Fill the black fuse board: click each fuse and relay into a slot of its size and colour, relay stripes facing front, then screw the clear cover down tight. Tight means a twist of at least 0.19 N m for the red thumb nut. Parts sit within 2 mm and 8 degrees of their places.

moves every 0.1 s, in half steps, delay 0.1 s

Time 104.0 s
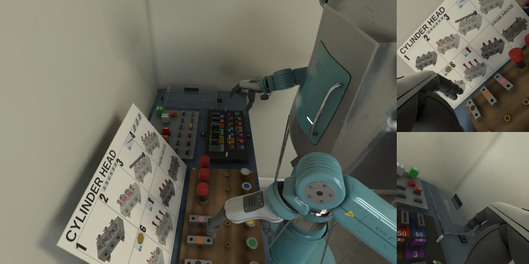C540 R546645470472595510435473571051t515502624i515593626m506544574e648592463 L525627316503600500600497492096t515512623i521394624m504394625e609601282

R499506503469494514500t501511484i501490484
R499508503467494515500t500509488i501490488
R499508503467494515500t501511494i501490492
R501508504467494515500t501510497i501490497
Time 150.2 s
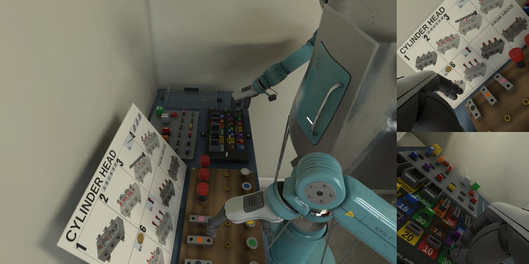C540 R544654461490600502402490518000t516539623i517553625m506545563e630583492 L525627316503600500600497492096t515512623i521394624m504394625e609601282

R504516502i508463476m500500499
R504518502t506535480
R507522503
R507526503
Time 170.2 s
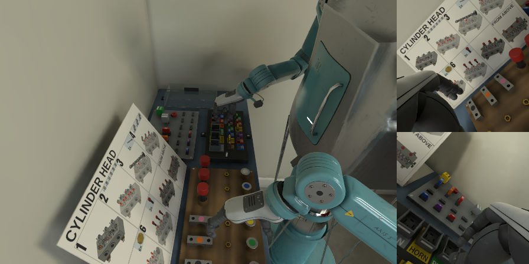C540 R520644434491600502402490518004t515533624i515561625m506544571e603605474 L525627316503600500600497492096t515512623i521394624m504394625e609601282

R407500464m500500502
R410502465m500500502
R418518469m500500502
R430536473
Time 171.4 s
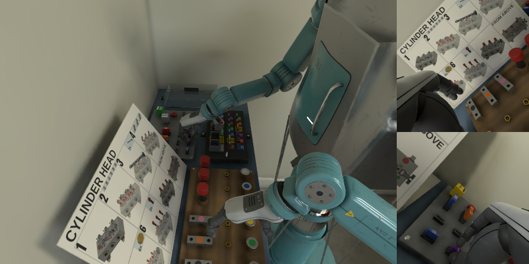C540 R493658424490600502402490518004t515533625i515561625m506544574e583608458 L525627316503600500600497492096t515512623i521394624m504394625e609601282

R502502499t500503500i500498500
Rt500506500i500496500
R500502500i500496500
Rt500505500i500495500
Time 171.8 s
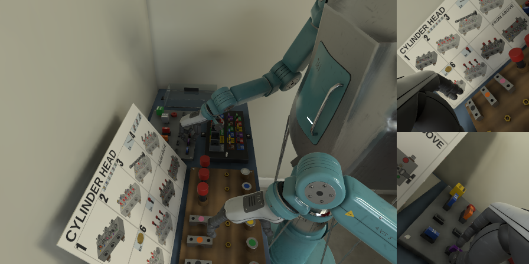C540 R493658424490600502402490518000t515537625i516558625m506544574e583608458 L525627316503600500600497492096t515512623i521394624m504394625e609601282

Rt500505500i500495500
Rt500501500i500498500
Rt501505498i501496498m500500499
Rt501509496i501492496m500500497
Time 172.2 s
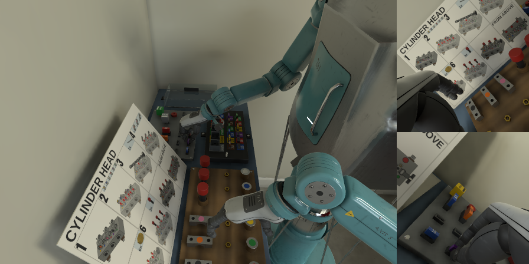C540 R493658424490600502402490518000t515539625i516556626m506544574e583608458 L525627316503600500600497492096t515512623i521394624m504394625e609601282

Rt501510496
R500498500t501510497i501491497m500500497
R500496500m500500497
R500492500m500500497
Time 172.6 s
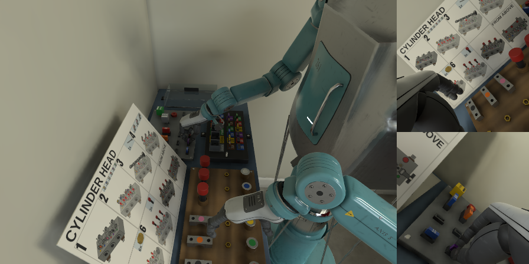C540 R493658424490600502402490518000t515540624i516555625m506544571e583608459 L525627316503600500600497492096t515512623i521394624m504394625e609601282

R500488500m500500497
R500486500
R500490500m500500497
hold
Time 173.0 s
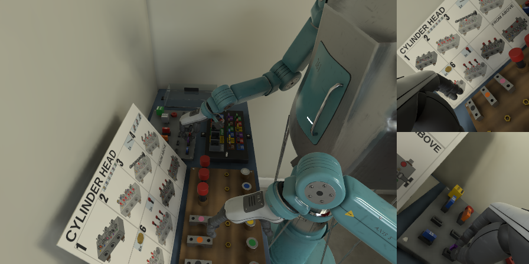C540 R493656424490600502402490518000t515540624i516555625m507544568e583608459 L525627316503600500600497492096t515512623i521394624m504394625e609601282

hold
Rm500500497
R500498500
R500484500
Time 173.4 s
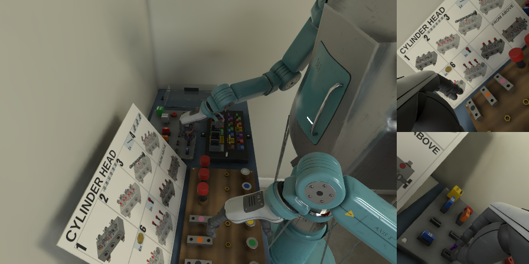C540 R493655424490600502402490518000t515540624i516555625m507544564e583608459 L525627316503600500600497492096t515512623i521394624m504394625e609601282

R503468501
R519456504
R542452508
R566468515
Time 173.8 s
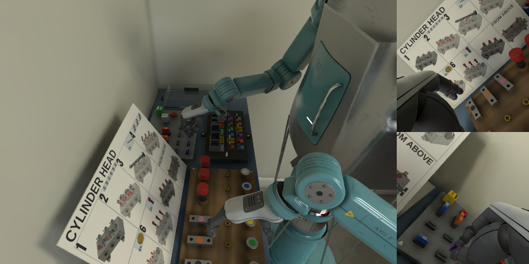C540 R496648424490600502402490518000t515540624i516555625m507544563e584608460 L525627316503600500600497492096t515512623i521394624m504394625e609601282

R586490519
R594500520e578492543
R596502519
R595502518
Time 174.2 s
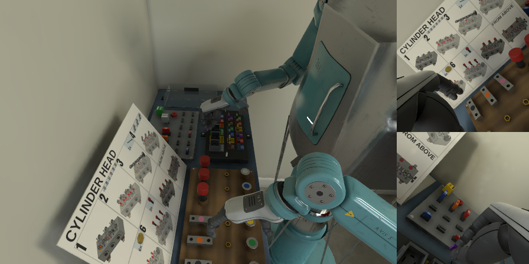C540 R516645429490599502402490518000t515540624i516555625m507544563e602606470 L525627316503600500600497492096t515512623i521394624m504394625e609601282

R593502519
R594502520
R590506518e575460538
R567522512e555468528
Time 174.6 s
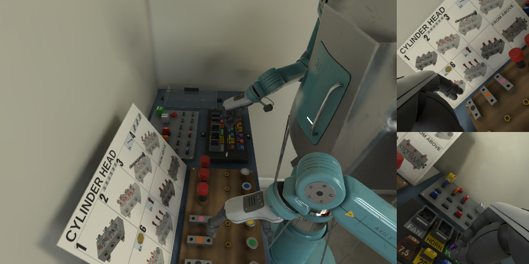C540 R536645433490599501402490518000t515540624i516555625m507544563e620600478 L525627316503600500600497492096t515512623i521394624m504394625e609601282

R542538508
R518536505
R506524501
R500514500
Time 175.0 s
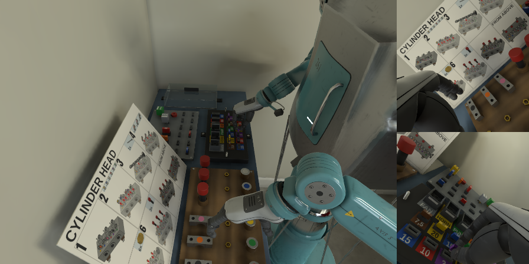C540 R542652434490600502402490518000t515540624i516555625m507544563e624597479 L525627316503600500600497492096t515512623i521394624m504394625e609601282

hold
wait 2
Rt502513495i502487495m500501500
R500504500t502514495
R500508500i503486495
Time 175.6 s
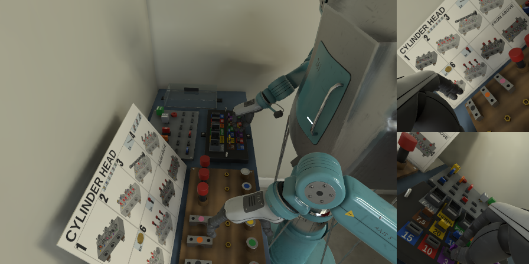C540 R542653434490600502402490518000t515540624i516555625m507544563e624598478 L525627316503600500600497492096t515512623i521394624m504394625e609601282

R500510500t502514495
R500508500499500498500
hold
hold
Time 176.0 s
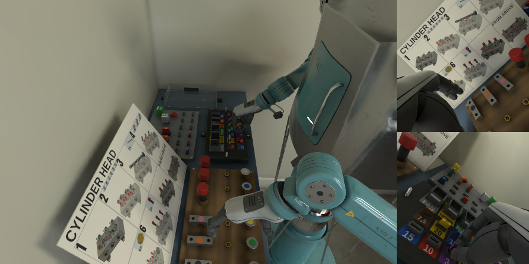C540 R542654434491600501402491518000t515541624i518555626m507545563e624598478 L525627316503600500600497492096t515512623i521394624m504394625e609601282

R501508502t502517493i501482492
R503510501t504529485i504471484m500500501
R504514502t506537479i508464477
R504516502i508463477m499500500
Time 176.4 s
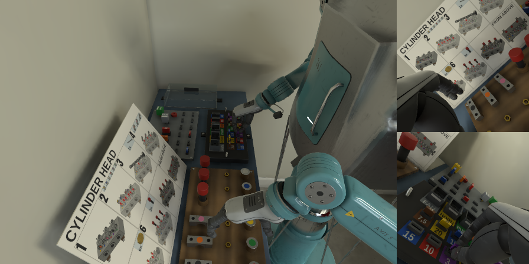C540 R542654434490600501402490518000t515542624i516555625m507545564e624598478 L525627316503600500600497492096t515512623i521394624m504394625e609601282

R504520502m500500499
R504524502
R507526503
R507524503
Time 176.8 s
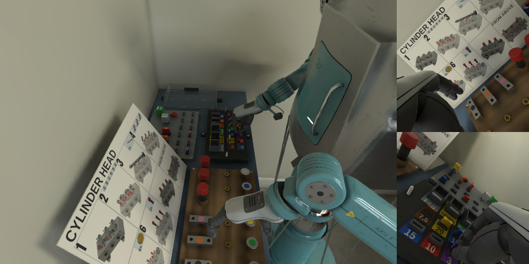C540 R542655434490599501402490518000t514542623i516555625m507545563e625598478 L525627316503600500600497492096t515512623i521394624m504394625e609601282

hold
R505524504
hold
hold
R501510502t503519492i504479491
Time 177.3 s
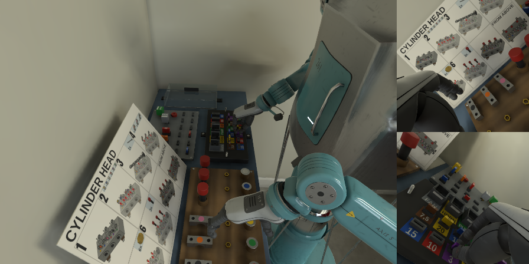C540 R542656434489599501402489518000t514543623i516556625m507545563e625598478 L525627316503600500600497492096t515512623i521394624m504394625e609601282

R500500500t500499500i500499500
R498496501i500501500
R500494500t500499500i500501500
R500486500t500499499i500502499
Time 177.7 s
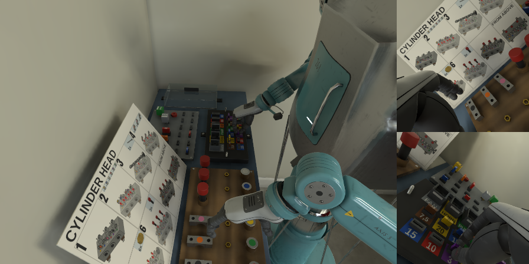C540 R542655434491600501402491518000t514540624i516558626m507545563e625598478 L525627316503600500600497492096t515512623i521394624m504394625e609601282

R496474501t500498499i500502499
R479466502t500497499i500503499
R458464502t501496500i500502500m500500502
R431476501t501496501m500500504e440520497
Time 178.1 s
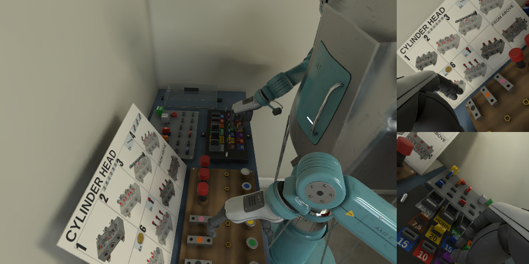C540 R538648434491600501402491518000t514538623i516560625m507545563e621599478 L525627316503600500600497492096t515512623i521394624m504394625e609601282

R410490503t501496501m500499504e424524492
R401500505m500499507e419524485
R400500503t500498501m500500505e420520482
R400500503
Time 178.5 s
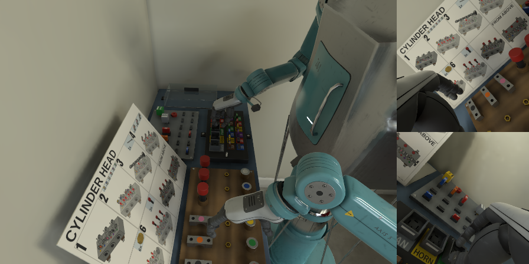C540 R518647435491600501402491518003t515534624i516561625m507544570e604604475 L525627316503600500600497492096t515512623i521394624m504394625e609601282

R400500503m499500502
R403506503m499500502
R413518504
R442536504m500500502
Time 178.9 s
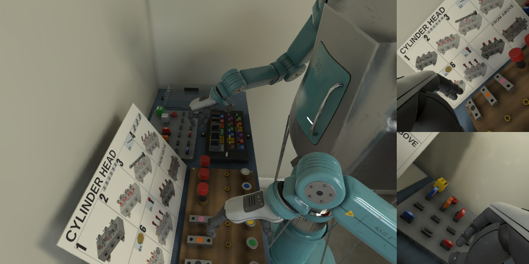C540 R497649436491600501402491518004t515533625i516561625m506544573e588605470 L525627316503600500600497492096t515512623i521394624m504394625e609601282

R474550501
R494544499
R502528499
R503514501
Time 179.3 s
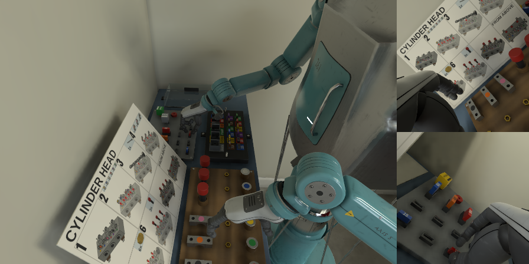C540 R494657436491600501402491518004t515533625i516561625m506544574e586606466 L525627316503600500600497492096t515512623i521394624m504394625e609601282

hold
R500500500
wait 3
R498500501t500506500i500496500
hold
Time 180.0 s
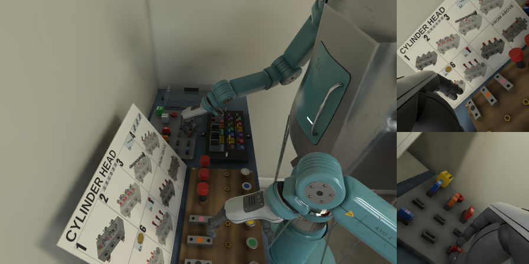C540 R494658436491600501402491518003t515534625i516560625m506544574e586606466 L525627316503600500600497492096t515512623i521394624m504394625e609601282

Ri500496500
Rt500505500i500495500
Rt500501500
Rt500503499i500498499
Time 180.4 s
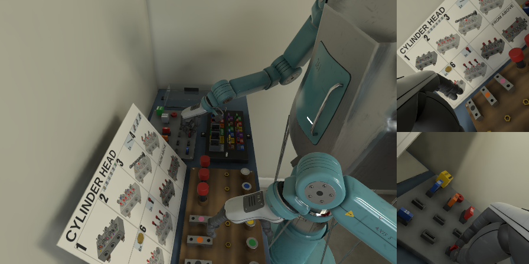C540 R494658436491600501402491518000t515539625i516556626m506544574e586606466 L525627316503600500600497492096t515512623i521394624m504394625e609601282

Rt501507497i501495497m500500498
Rt501511496i501493497m500500497
hold
R500498500t501509497i501492497m500500497
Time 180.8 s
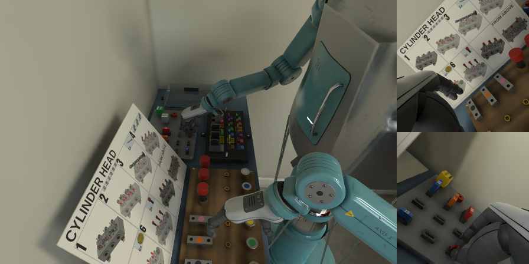C540 R494658436491600501402491518000t515540624i516556625m506544572e586606466 L525627316503600500600497492096t515512623i521394624m504394625e609601282

R498496501m500500497
R498492501m500500497
R500488500m500500497
R500486500
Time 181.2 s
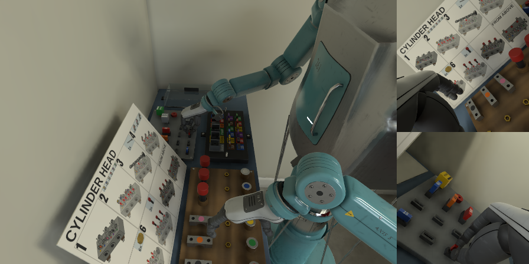C540 R494657436491600501402491518000t515540624i516555625m506544569e586606467 L525627316503600500600497492096t515512623i521394624m504394625e609601282

R500490500m500500497
hold
hold
Rm500500497
R500498500
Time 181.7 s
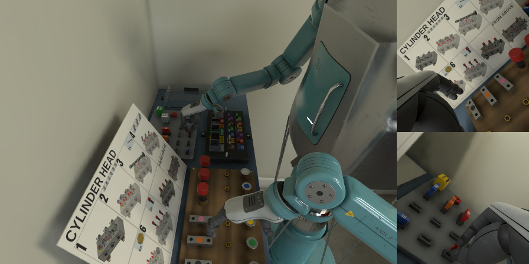C540 R494655436491600501402491518000t515540624i516555625m506544565e586606467 L525627316503600500600497492096t515512623i521394624m504394625e609601282

R500484500
R504468499e497494514
R519456496
R538454491
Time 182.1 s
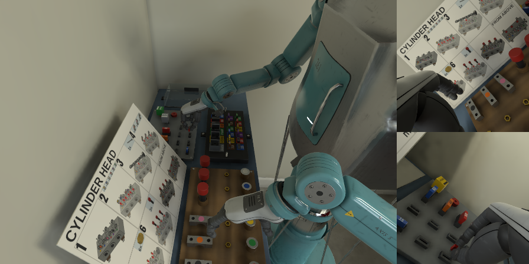C540 R494652436491600501402491518000t515540624i516555625m506544563e586605468 L525627316503600500600497492096t515512623i521394624m504394625e609601282

R563468486
R584488481
R593500480
R593502480
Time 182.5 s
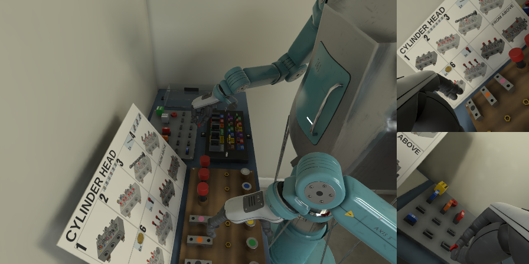C540 R509645432491600501402491518000t515540624i516555625m506544563e598606472 L525627316503600500600497492096t515512623i521394624m504394625e609601282

R592502478e567494510
R592502478
R592502478500498500500
R586506480
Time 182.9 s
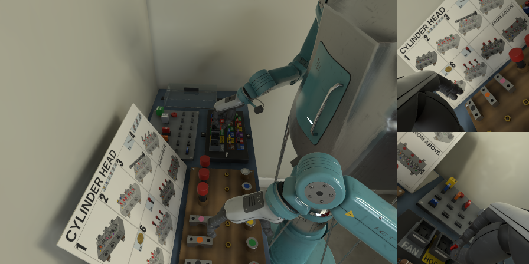C540 R529645428491600501402491518000t515540624i516555625m506544563e613604473 L525627316503600500600497492096t515512623i521394624m504394625e609601282

R565520485
R542534491
R521534495
R506526498e502500499
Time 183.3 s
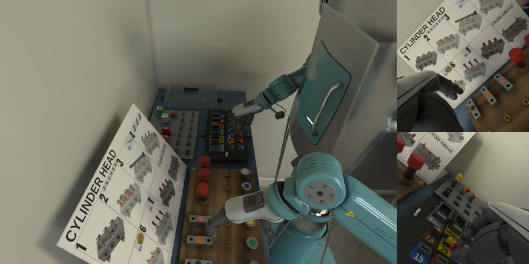C540 R541650425491600501402490517000t515540624i516555625m506544563e622602473 L525627316503600500600497492096t515512623i521394624m504394625e609601282

Re496500501
R498504501
hold
hold
